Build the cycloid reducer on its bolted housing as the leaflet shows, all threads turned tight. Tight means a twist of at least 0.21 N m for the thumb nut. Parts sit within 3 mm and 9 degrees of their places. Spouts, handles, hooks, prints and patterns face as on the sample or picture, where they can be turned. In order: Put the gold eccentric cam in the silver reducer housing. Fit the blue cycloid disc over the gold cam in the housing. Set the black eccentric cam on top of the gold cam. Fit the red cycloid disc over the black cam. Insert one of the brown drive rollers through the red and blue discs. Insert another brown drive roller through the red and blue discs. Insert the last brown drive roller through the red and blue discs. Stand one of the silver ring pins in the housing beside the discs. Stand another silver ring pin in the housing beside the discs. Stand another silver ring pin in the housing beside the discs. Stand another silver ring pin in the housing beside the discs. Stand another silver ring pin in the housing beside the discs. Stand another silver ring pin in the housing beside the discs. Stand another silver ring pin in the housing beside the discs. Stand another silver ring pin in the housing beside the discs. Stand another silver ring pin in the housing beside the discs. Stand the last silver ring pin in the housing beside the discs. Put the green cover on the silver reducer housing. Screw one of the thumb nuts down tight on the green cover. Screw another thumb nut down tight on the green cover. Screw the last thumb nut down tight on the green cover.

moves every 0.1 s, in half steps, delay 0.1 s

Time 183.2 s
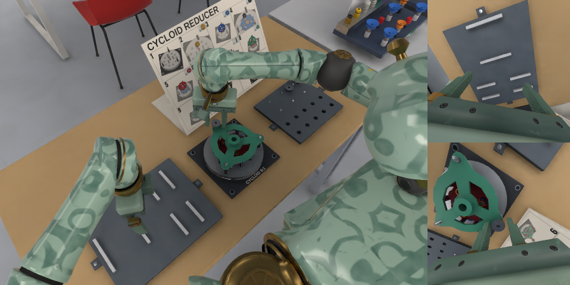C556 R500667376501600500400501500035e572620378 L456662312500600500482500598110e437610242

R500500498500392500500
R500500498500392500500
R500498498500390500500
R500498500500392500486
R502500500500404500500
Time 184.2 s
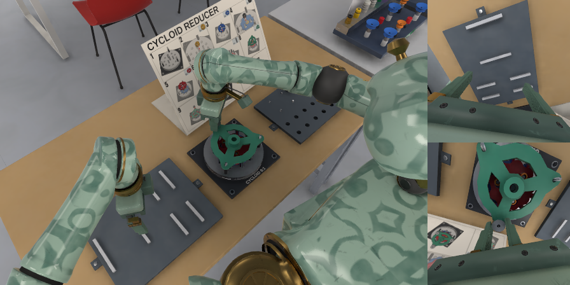C556 R500667375500600500464500407027e570628375 L456662312500600500482500598110e437610242

R502500500500608500504
R502500498500608500500
R500500498500608500500
R500500498500610500500
R500500498502610500500
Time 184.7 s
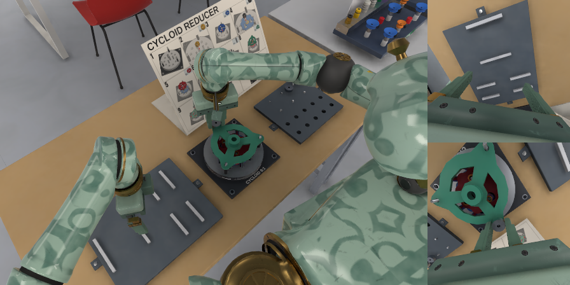C556 R500667375500600500401500483027e572621378 L456662312500600500482500598110e437610242

R500500498500608500500
R500500500500608500500
R500500500500610500500
R500500500500610500500
R500500500502608500500
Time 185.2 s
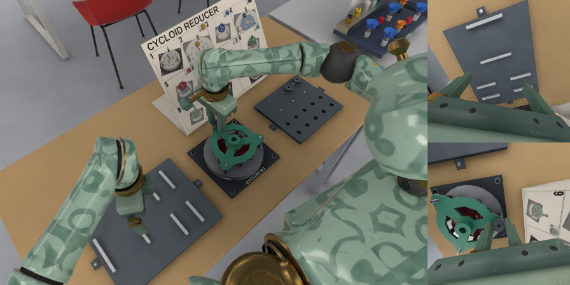C556 R500667375500600500437501577027e572614379 L456662312500600500482500598110e437610242

R500500500502608500500
R498500500500610500500
R498500500500610500500
R498500500502608502500
R500500500502608502500
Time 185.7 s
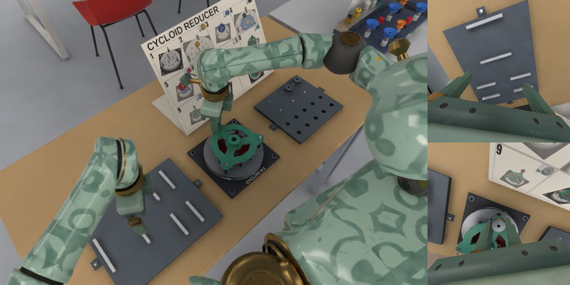C556 R500667375501600499535500594027e572607378 L456662312500600500482500598110e437610242

R500498500500608500500
R500498500500608500500e493464489
R500498500502610500500
R500498502502610500500
R500498502500608500500
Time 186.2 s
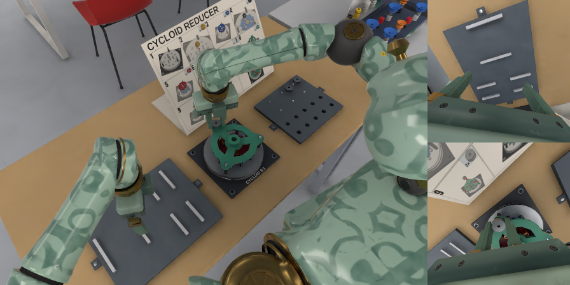C556 R500667375500600500599500516027e571598376 L456662312500600500482500598110e437611242

R500498502500608500500
R500498502502606500500
R500498502502594500500
R500498502502578500510e489476483
R500498502502550500508
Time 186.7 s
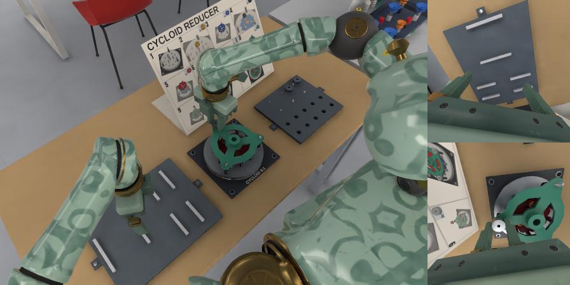C556 R500667375500600499570499428027e569592373 L456662312500600500482500598110e437611242

R500498500502524500500
R500500498500508500500
hold
hold
R502498500
hold
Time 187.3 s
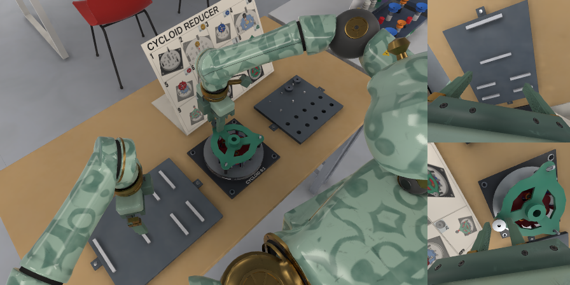C556 R500667375500600500556500417035e568589371 L456662312500600500482500598110e437610242

hold
hold
R500500498500466500500
R500500498500432500500
R500500500500410500500
R502500500500398500500
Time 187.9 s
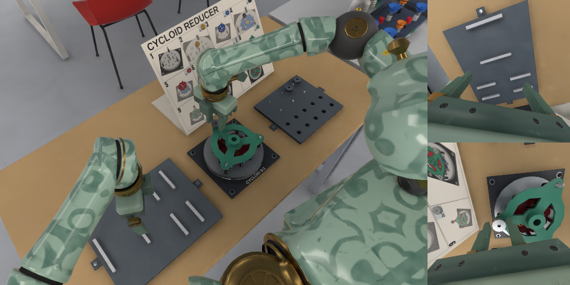C556 R500667375500600500581500441035e569591372 L456662312500600500482500598110e437610242

R502498500500392500500
R500498500500392500500e505522510
R500500498500392500500
R500500498500392500500
R500500500500392500500
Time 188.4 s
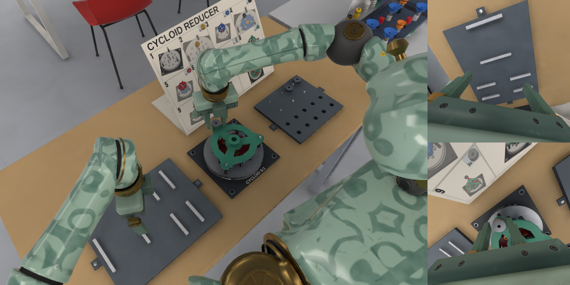C556 R500667375500600500592500539035e571599376 L456662312500600500482500598110e437611242

R502500498500390500500
R502500498500390498500
R500500500500392498500
R500500500500392500500
R502500498500392500500
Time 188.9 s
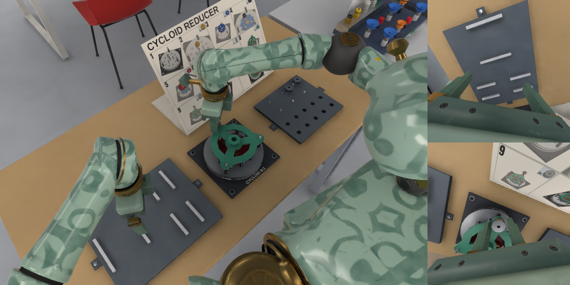C556 R500667375500600500512500599035e572608378 L456662312500600500482500598110e437611242

R502500498500392500500
R500498500500390500500
R500500500500390500500
R500500498500392500500
R500500498500392500500
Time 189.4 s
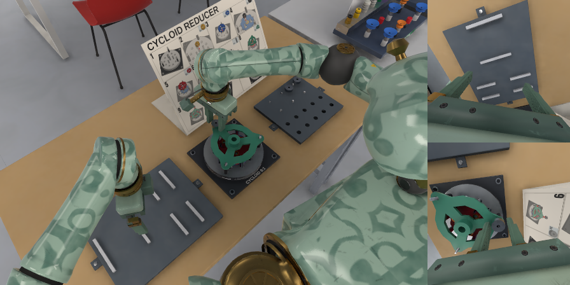C556 R500667375500600499420500560035e572616379 L456662312500600500482500598110e437611242

R500498498500392500500
R500500500500392500500
R502500500500390500500
R502500498500390500500
R500498498500392500500
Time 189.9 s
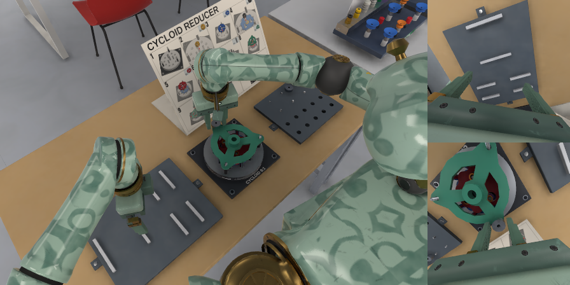C556 R500667376500600499408500460035e571623377 L456662312500600500482500598110e437611242

R500498498500392500500
R500500500500394500487
R500500500500404500500
R500500498500426500500
R500500498500486500500
